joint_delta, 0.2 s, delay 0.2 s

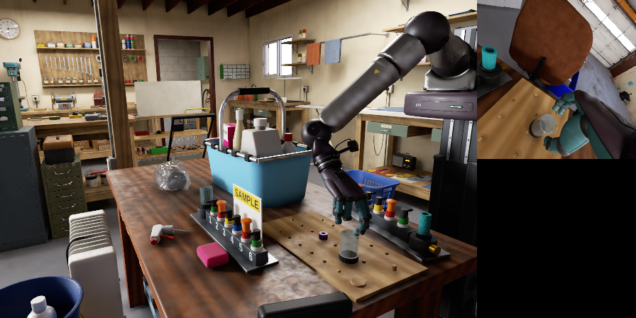R joints -21 83 -36 65 -91 -69 47, 611 130 102, 0 0 -100, 4 100 0, 52, tips 15 13 125, 24 80 125, 7 80 125, -10 40 66, -21 39 60. Torso joints 845. Base. Camera 1165 652 435, -44 -87 -22, -89 45 -3

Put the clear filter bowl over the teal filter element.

R502512505496506508492501t500500500i500500500r500500499l500500500 B500500500
